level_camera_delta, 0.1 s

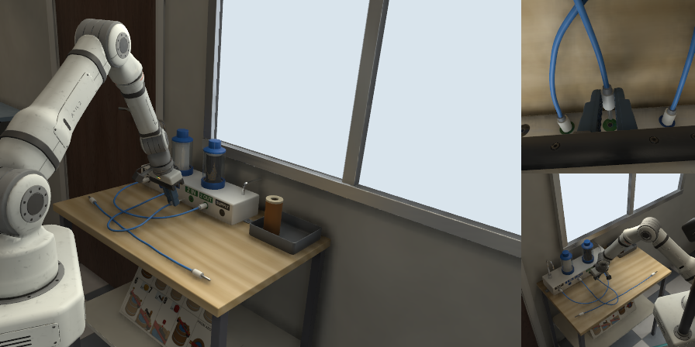R -237 571 1296, 21 94 25, -77 0 64, 14. Camera 616, 3 33 94, 100 -8 0

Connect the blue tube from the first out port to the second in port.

R510505509500500501486
